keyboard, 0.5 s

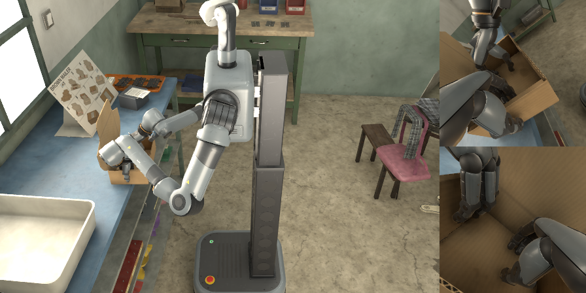R -405 1121 1387, -2 100 -1, -100 -2 -4, 34, tips 17 22 124, 26 72 125, 6 73 125, -15 73 121. L -402 1098 1243, 0 100 -2, 4 -2 -100, 36, tips 17 -28 124, 27 -80 125, 6 -82 124, -15 -79 121. Base. Camera 1981, -1 61 79, 100 2 0

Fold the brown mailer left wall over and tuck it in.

R> z15 thumb 0 -1 -1 L> a3 f1 s3 i4 x4 thumb 0 -4 0 ring 0 -1 0
